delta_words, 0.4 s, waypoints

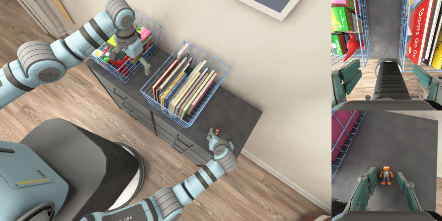R 256 741 133, 20 84 50, 93 0 -37, 52. L -117 544 385, 0 100 0, 80 0 -59, 120. Camera 768, 1 94 33, 100 -2 0

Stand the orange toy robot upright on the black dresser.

R down 3 tipaway 0 close 26 L right 1
